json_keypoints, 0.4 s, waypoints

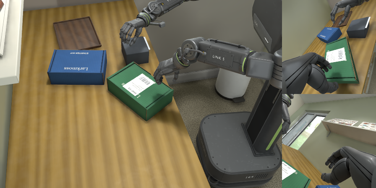R 671 -42 182, 43 62 -66, 51 43 74, 21, tips 12 22 105, 18 56 105, 3 55 105, -10 57 102, -23 58 92. L 542 174 169, -11 -3 -99, -93 35 10, 37, tips 13 -15 104, 18 -64 105, 4 -64 105, -10 -65 102, -23 -66 92. Base. Camera 733 954 958, -8 -67 -74, -99 10 1
{"right": {"points": [619.0, -116.7, 260.4, 660.6, -51.2, 166.6, 681.3, -33.6, 196.9], "thumb": [12.4, 22.2, 104.5], "index": [17.6, 55.6, 105.4], "middle": [3.3, 55.4, 105.1], "ring": [-10.1, 56.6, 102.5], "little": [-23.5, 57.8, 92.1]}, "left": {"points": [555.3, 177.2, 288.2, 515.3, 183.6, 171.7, 568.0, 163.7, 166.3], "thumb": [12.8, -14.8, 104.3], "index": [17.9, -64.0, 105.4], "middle": [3.6, -64.0, 104.9], "ring": [-10.4, -64.5, 102.4], "little": [-23.0, -65.7, 91.6]}, "base": [0.0, 0.0, 0.000]}

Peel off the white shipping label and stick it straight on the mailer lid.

{"right": {"points": [618.3, -115.6, 260.7, 660.1, -50.2, 166.9, 680.7, -32.7, 197.1], "thumb": [12.3, 22.4, 104.5], "index": [17.6, 55.0, 105.2], "middle": [3.3, 55.2, 104.7], "ring": [-10.1, 56.8, 102.5], "little": [-23.6, 57.8, 92.0]}, "left": {"points": [536.5, 211.1, 294.4, 495.3, 217.9, 178.3, 548.5, 197.7, 172.3], "thumb": [12.9, -14.8, 104.3], "index": [17.2, -63.2, 105.5], "middle": [3.2, -64.1, 105.0], "ring": [-10.4, -63.9, 102.5], "little": [-23.1, -65.5, 91.6]}, "base": [0.1, 0.0, 0.000]}
